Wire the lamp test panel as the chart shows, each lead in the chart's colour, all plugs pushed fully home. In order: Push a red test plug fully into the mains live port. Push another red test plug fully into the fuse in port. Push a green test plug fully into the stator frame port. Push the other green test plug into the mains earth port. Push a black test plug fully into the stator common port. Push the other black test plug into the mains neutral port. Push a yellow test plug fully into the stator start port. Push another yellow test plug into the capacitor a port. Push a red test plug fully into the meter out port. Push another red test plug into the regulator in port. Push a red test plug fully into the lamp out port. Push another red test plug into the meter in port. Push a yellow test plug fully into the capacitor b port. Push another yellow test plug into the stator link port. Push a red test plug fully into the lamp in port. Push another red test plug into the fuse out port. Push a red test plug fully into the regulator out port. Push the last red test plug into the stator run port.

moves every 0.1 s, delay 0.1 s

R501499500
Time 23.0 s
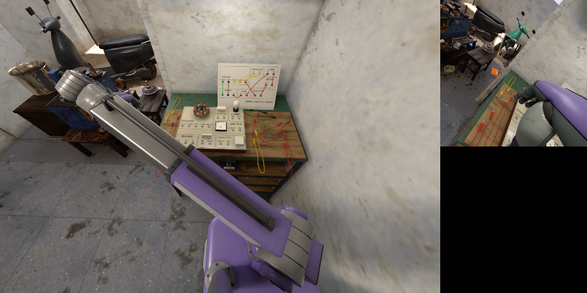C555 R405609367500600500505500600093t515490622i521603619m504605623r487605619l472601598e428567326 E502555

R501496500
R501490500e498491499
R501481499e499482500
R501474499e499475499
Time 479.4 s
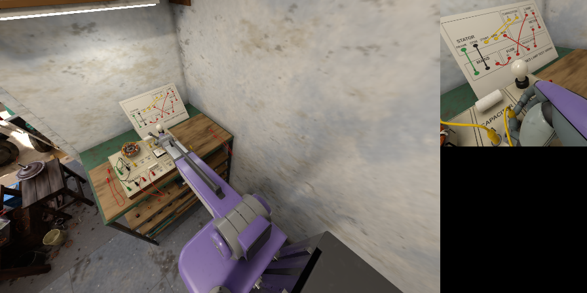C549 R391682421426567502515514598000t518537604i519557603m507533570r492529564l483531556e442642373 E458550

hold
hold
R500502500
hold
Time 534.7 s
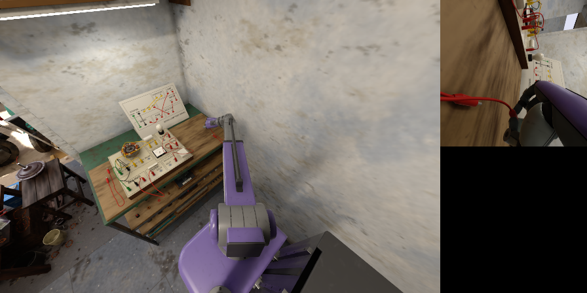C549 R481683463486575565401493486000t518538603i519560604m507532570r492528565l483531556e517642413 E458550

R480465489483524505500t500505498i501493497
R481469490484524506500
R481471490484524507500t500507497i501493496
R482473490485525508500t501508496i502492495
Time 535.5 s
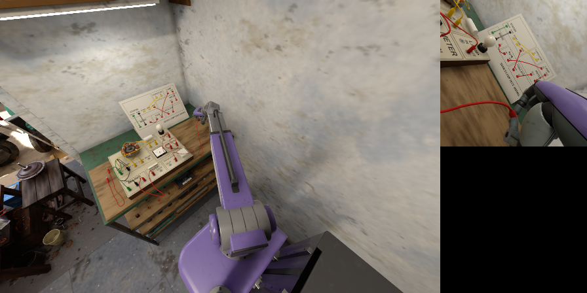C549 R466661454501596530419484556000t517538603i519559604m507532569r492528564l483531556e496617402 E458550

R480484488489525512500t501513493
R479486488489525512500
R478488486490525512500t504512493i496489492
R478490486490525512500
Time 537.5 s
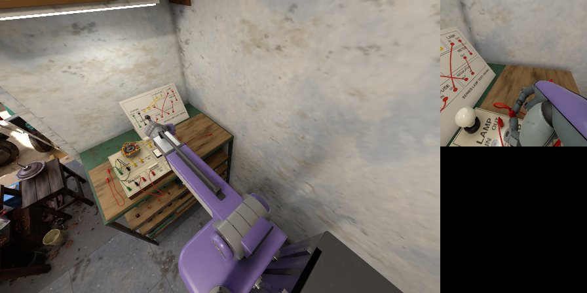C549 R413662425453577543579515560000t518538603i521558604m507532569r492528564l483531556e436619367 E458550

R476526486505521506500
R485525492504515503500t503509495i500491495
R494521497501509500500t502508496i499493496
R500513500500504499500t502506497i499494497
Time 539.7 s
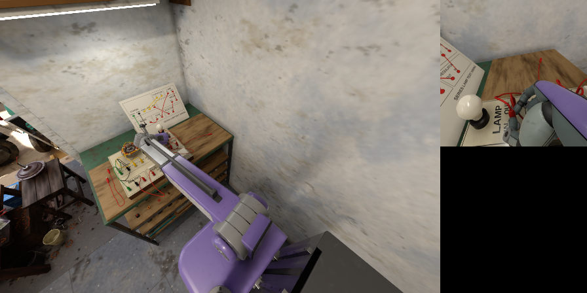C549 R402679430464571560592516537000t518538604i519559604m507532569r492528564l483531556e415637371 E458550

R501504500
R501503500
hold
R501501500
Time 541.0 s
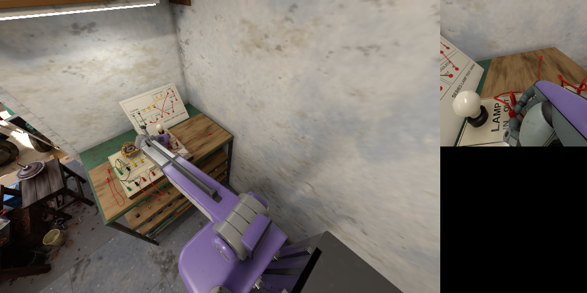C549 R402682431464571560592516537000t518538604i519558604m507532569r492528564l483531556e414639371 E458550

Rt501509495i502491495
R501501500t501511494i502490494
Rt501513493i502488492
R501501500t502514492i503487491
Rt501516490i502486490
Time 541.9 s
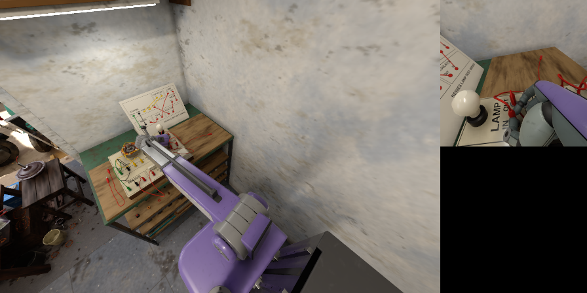C549 R402682431464571560592516537000t518538604i519558604m507532569r492528564l483531556e414640371 E458550

hold
R500502500
hold
hold
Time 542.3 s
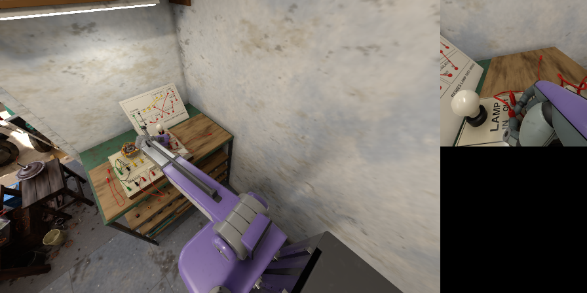C549 R402682431464571560592516537000t518538604i519557603m507532569r492528564l483531556e414640371 E458550

R500502500
R500503501
hold
hold
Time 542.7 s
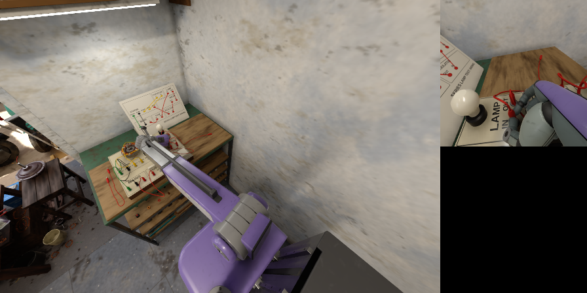C549 R402683431464571560592516537000t518538604i519557603m507532569r492528564l483531556e414640371 E458550

R501501500
R501502500
hold
hold
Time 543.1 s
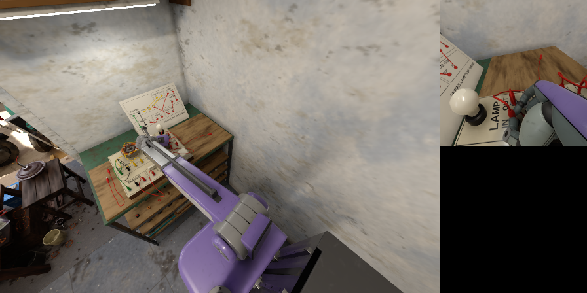C549 R402683431464571560592516537000t518538604i519557604m507532569r492528564l483531556e414641371 E458550

R500501500
hold
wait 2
R500500500i503486490m500501501
Rt501512493i502490494m500500503r500501502l501500503
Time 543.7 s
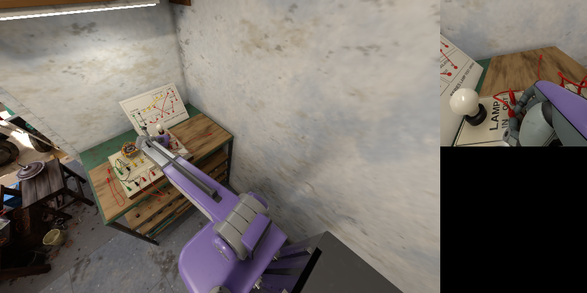C549 R402683431464571560592516537000t518538604i519557604m507532569r492528564l483531556e414641371 E458550

Rt500502497i500499498m500501507r500502506l500500505
Rt499494500i499506501m500503513r500501507l499501512
Rt499493500i499507501m500502509l500501508
Rt499493502i499506502r500500506l500501505
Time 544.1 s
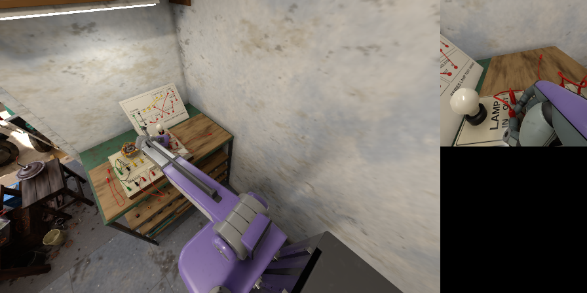C549 R402683431464571560592516537000t518536603i519560603m507533577r492530570l483531562e414641371 E458550

Rt500497500m500501503l500501504
Ri500501501m500501503r499501503l500501504
Rt500501500r499501502l500501505
Rt500501500i500499500m499501503r500501502l500501505
Rm499501503l500501505
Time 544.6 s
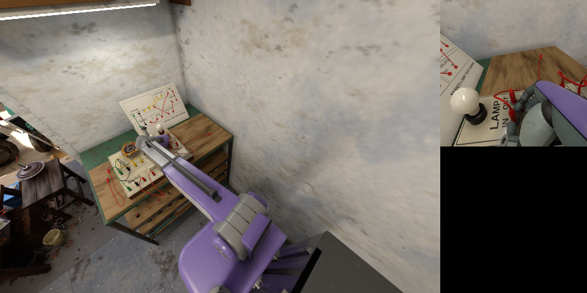C549 R402684431464571560592516537005t517530604i518565605m507535584r491530577l482532569e414641371 E458550

hold
Rm500501501
hold
R501497501502501499500l501501501
R501493501505501495500
R501491501508500492500l501501500
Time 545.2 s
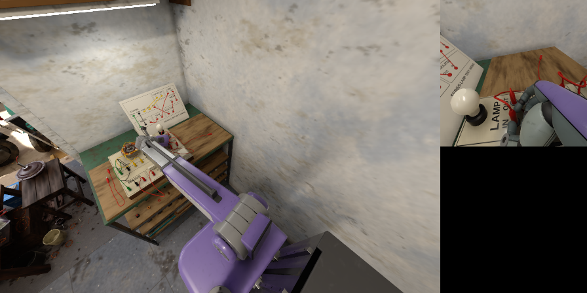C549 R402683431465571562592514536004t517531604i518564605m506536586r492531579l481533573e414641371 E458550

R501490501509500491500l501500499
R501492501508500493500l501500498
hold
hold
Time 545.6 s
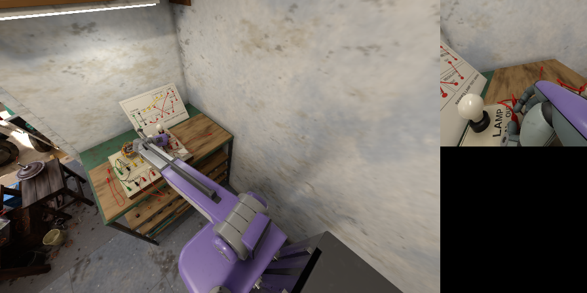C549 R403680432472567569593500537004t517531604i518564605m506536587r492531579l482533572e411643369 E458550

hold
Rt500503500i500496499
Rt500505500i501495499
Ri501495499
Ri501495499
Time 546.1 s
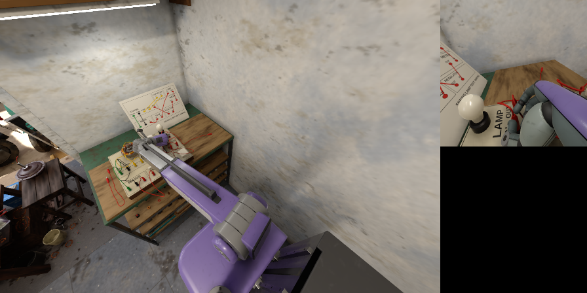C549 R403680432473567569593500537000t517534604i519561604m506536587r492531579l482533571e411644369 E458550

Rt500502500i500495499
Rt500498500i500499500
Rt501506496i502493495m500499498r500500497l501499498
Rt502514492i503487491m500498496r500499496l501499496
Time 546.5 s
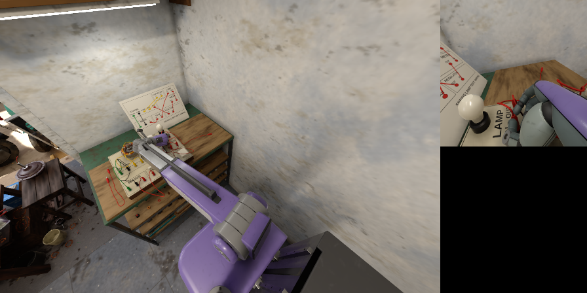C549 R403680432473567569593500537000t517535604i519558604m506536587r492531579l482533571e411644369 E458550

Rt502518489i503483487m500498496r500499496l502499496
Rt502519488i503484488m500498496r500499496l502499496
Rm500498496r500499496l502499496
Ri503484488m500499496r500499496l501499496
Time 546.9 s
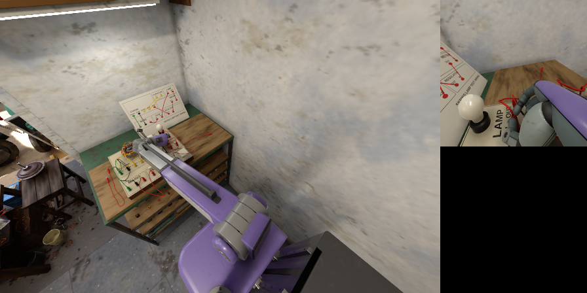C549 R403680432472567569593500537000t519536605i520556603m506534582r492530575l483531566e411644369 E458550

Rm501499496r500499496l501499496
Rt501519486m501499496r500499496l501499496
Rm500499496r500499496
Ri504484488m500499496r500499496l500500498
Rm500499496r500499496
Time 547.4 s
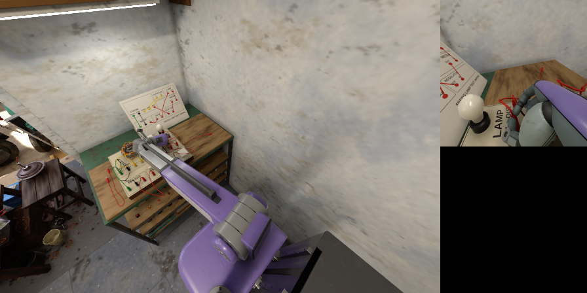C549 R403680432473567569593500537000t519536605i520555603m507532575r492528569l484530560e411644369 E458550

R502501500
R502502500m500500497r499500497l500501499
R501503500
R501504500
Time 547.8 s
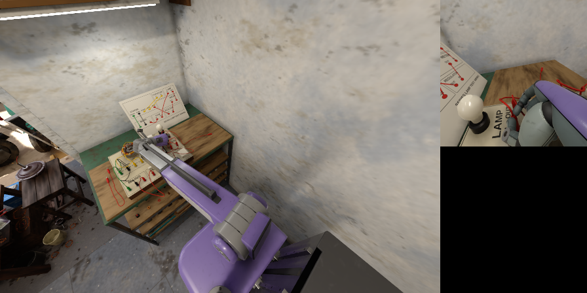C549 R403680432473567569593500537000t520536605i519555603m507532572r492528566l483530558e411644369 E458550

R501504500
R501504500t500520486i504484488m500501499r500501498l501501500
R500505500
R500505500
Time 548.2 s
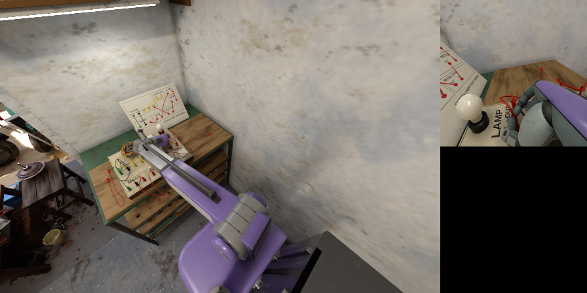C549 R403680432473567569593500537000t520537605i519555602m507532570r492528565l483531557e411644369 E458550

R500506500
R500507501
R500507501
R500508501
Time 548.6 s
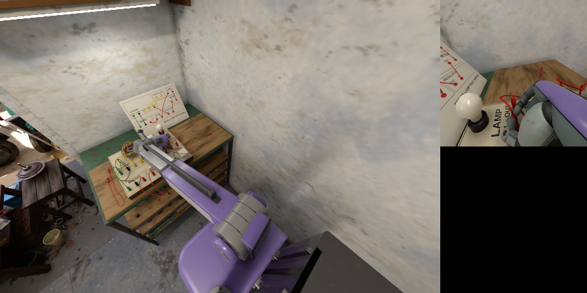C549 R403681432473567569593500537000t521537605i520555602m507533570r492529564l483531557e410645369 E458550

R500508500
R501506500
hold
R500506500
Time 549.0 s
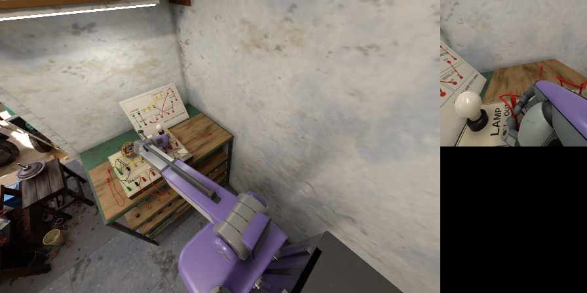C549 R403682432472567569593500537000t521537605i520555602m507533570r492529564l483531557e410646369 E458550

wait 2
R500503500
R500499500
R500497500
R500496500t500519488
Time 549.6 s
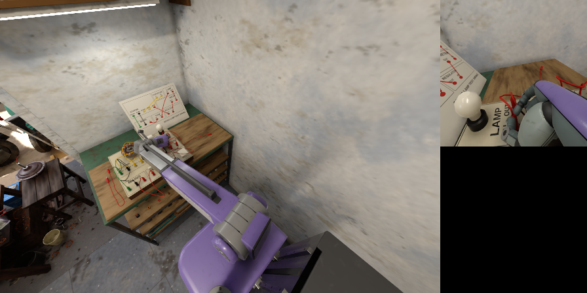C549 R403682432473567569593500537000t521537605i519555602m507533570r492529564l483531557e410645369 E458550

Rt499513490i502489493m500500503r500500502l501500503
Rt498503496i500500499m499502510r500501507l500500505
Rt498495500i499508502m499502510r500500509l500500510
Rt498494499i498509502m499502512r499502510l499501511
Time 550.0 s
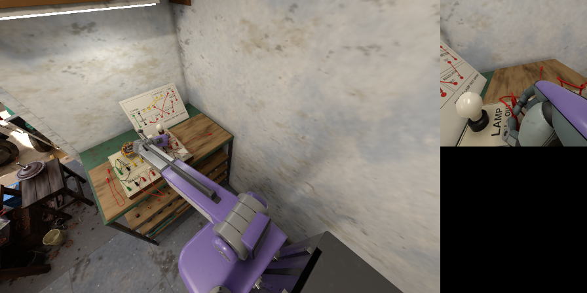C549 R403681431473567569593500537000t520537605i520556603m507533572r492529566l483531558e411645368 E458550

Rt498493500i498509502m500501506
Rt499497500i499504501m500501505r499501503l500501505
Ri500501500m500501503r500501501
R502499500t501499500i500501500m500501502
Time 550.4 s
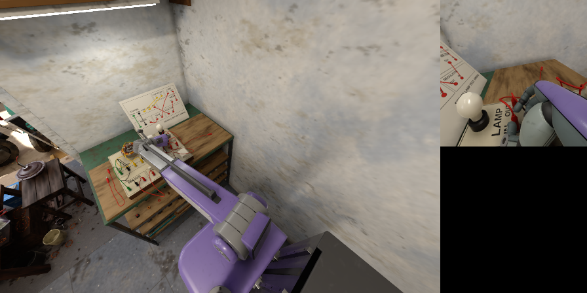C549 R403681431473567569593500537005t517530604i518565605m506535586r491531578l482532570e411645368 E458550

R502497498l500501501
R503495496
R505491490
R508487484
R509485475l500500501
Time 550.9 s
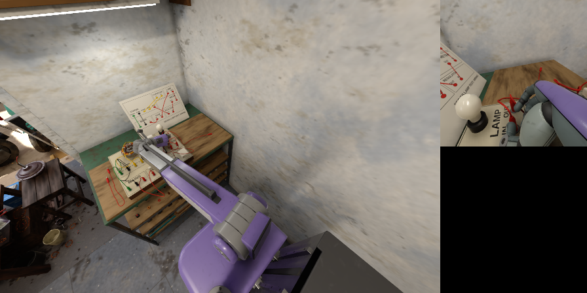C549 R404679430473567569593500537007t518529604i518566605m506536586r491532578l482532570e412643367 E458550

R508486471
R505491479
hold
hold
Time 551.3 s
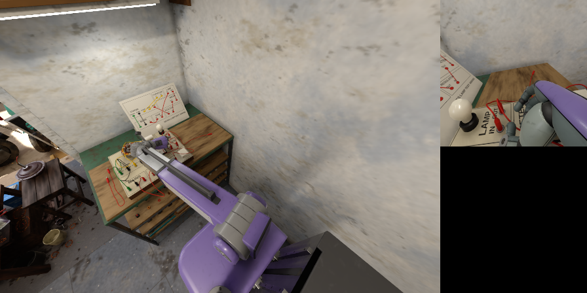C549 R406674420472567569593500537007t518529604i518566605m506536587r491532578l482532571e415639358 E458550

Rr500499499
hold
R502494500
R502485500l501501501
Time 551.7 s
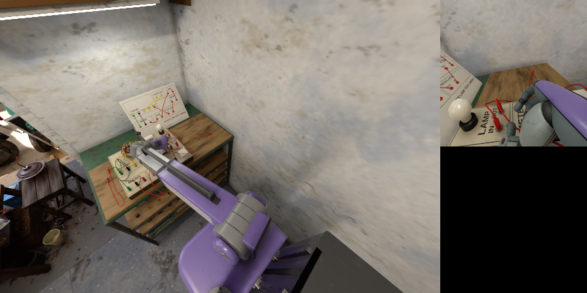C549 R406674420473567569593500537007t518529604i518566605m506536587r491531578l482532571e415639358 E458550

R507473502498498496500
R514462506496495491500
R528460513493491486500
R542469520491489481500
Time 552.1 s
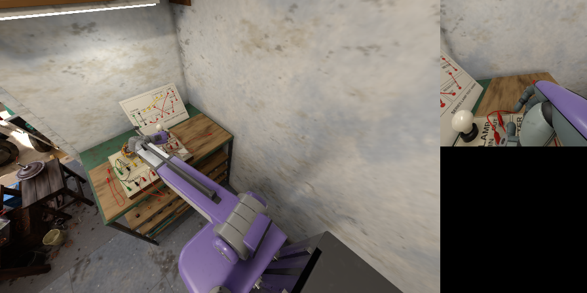C549 R410663421475572565591494541007t518529604i518566605m506536586r492531578l482533571e417630359 E458550

R551480523490487478500
R553487524490486477500l501500500
R549493522489486477500l500499500
R547496522489486477500l500500501
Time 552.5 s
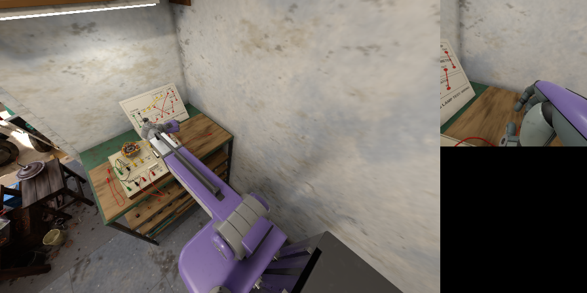C549 R430656430488586550577476559007t518529604i518566605m506536587r492531578l482532570e432620367 E458550

R545497521489486477500l500500501
R544498520489486477500
R543499520488485477500
R543501520488485477500l501501500
